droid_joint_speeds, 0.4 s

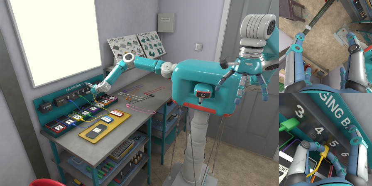R joints 49 98 -82 84 -145 70 29, 338 -839 159, 0 -90 -43, -100 0 0, 11, tips 0 -11 111, 75 0 121, 0 13 111, -76 0 122. L joints 127 35 -104 30 -52 114 -69, 538 220 488, 0 -1 -100, 0 -100 1, 126, tips 0 73 123, 73 0 123, 0 -73 123, -73 0 123. Torso joints 512. Base. Camera 1174 226 741, -75 -50 -42, -55 83 -2

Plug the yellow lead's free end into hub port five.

[-0.01, -0.02, 0.00, -0.07, 0.01, -0.05, -0.02, 1.00, 0.000, 0.000, 0.000, 0.000, 0.000, 0.000, 0.000, 0.000, 0.000, 0.000, 0.000, 0.000, 0.00, -0.02, 0.00, -0.03, 0.00, 0.01, -0.01, 0.00, 0.000, 0.000, 0.000, 0.000, 0.000, 0.000, 0.000, 0.000, 0.000, 0.000, 0.000, 0.000, 0.000, 0.000, 0.000, 0.000]
